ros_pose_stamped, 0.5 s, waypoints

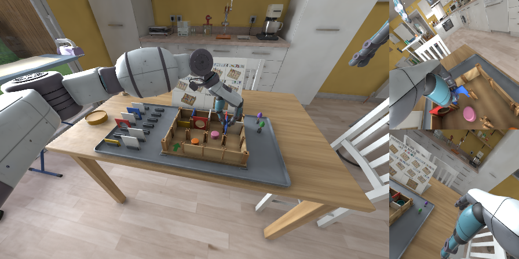R 693 -350 367, 0 0 -100, 100 0 0, 119, tips 21 -14 152, 30 130 154, 6 130 155. L 724 -23 120, -1 -7 -100, 0 100 -7, 0, tips 21 -48 152, 29 -68 154, 6 -68 154. Base. Head 12 42. Camera 262 17 476, 73 15 -67, 21 -98 0
right_pose: {position: {x: 0.6928, y: -0.3505, z: 0.3674}, orientation: {x: 0.707, y: 0.707, z: 0.000, w: 0.000}}
right_gripper: {position: 0.1190}
right_thumb: {thumb_x: 0.0213, thumb_y: -0.0136, thumb_z: 0.1519}
right_index: {index_x: 0.0299, index_y: 0.1296, index_z: 0.1536}
right_middle: {middle_x: 0.0057, middle_y: 0.1303, middle_z: 0.1545}
left_pose: {position: {x: 0.7240, y: -0.0234, z: 0.1202}, orientation: {x: -0.002, y: -0.999, z: 0.033, w: 0.006}}
left_gripper: {position: 0.0000}
left_thumb: {thumb_x: 0.0214, thumb_y: -0.0480, thumb_z: 0.1525}
left_index: {index_x: 0.0292, index_y: -0.0681, index_z: 0.1538}
left_middle: {middle_x: 0.0060, middle_y: -0.0683, middle_z: 0.1542}
base: {forward: 0.0000, left: 0.0000, turn_left: 0.000}
head: {pan: 0.209, tilt: 0.734}

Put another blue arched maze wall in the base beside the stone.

right_pose: {position: {x: 0.6927, y: -0.3496, z: 0.3675}, orientation: {x: 0.707, y: 0.707, z: 0.001, w: 0.000}}
left_pose: {position: {x: 0.7239, y: -0.0232, z: 0.0914}, orientation: {x: -0.002, y: -0.999, z: 0.033, w: 0.006}}
left_thumb: {thumb_x: 0.0213, thumb_y: -0.0469, thumb_z: 0.1524}
left_index: {index_x: 0.0292, index_y: -0.0691, index_z: 0.1538}
left_middle: {middle_x: 0.0060, middle_y: -0.0693, middle_z: 0.1542}
base: {forward: 0.0004, left: 0.0004, turn_left: 0.000}
